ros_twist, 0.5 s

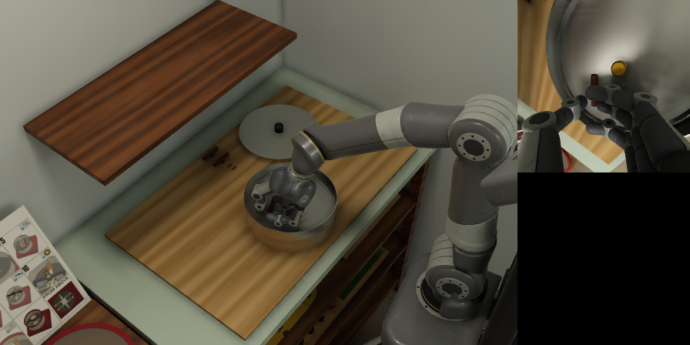R 513 -2 100, 31 8 -95, -92 -22 -32, 16, tips 0 -41 176, 30 -17 152, 0 -2 169, -30 -17 151. Base. Camera 4 872 1321, 37 -58 -73, -86 -50 -4

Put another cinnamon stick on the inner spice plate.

twist: {linear: {x: 0.143, y: -0.072, z: 0.057}, angular: {x: 0.01, y: -0.04, z: -0.19}}
gripper: {position: 0.015}
thumb: {thumb_x: 0.000, thumb_y: 0.000, thumb_z: 0.000}
index: {index_x: 0.000, index_y: 0.000, index_z: 0.000}
middle: {middle_x: 0.000, middle_y: 0.000, middle_z: 0.000}
ring: {ring_x: 0.000, ring_y: 0.000, ring_z: 0.000}
cmd_vel: {linear: {x: 0.000, y: 0.000}, angular: {z: 0.000}}
